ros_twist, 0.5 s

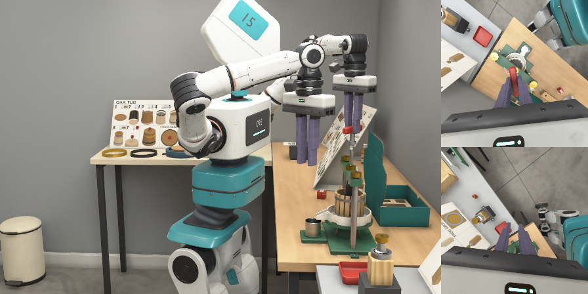R 410 -330 352, 0 -1 -100, -93 38 -1, 22. L 441 45 367, 0 0 -100, -91 40 0, 17. Base. Camera 782 -1581 679, -43 88 -22, 90 44 -1

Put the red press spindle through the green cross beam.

right_twist: {linear: {x: 0.000, y: 0.000, z: 0.000}, angular: {x: 0.00, y: 0.00, z: 0.00}}
right_gripper: {position: 0.022}
left_twist: {linear: {x: 0.000, y: 0.001, z: -0.067}, angular: {x: 0.00, y: 0.00, z: 0.00}}
left_gripper: {position: 0.000}
cmd_vel: {linear: {x: 0.000, y: 0.000}, angular: {z: 0.000}}
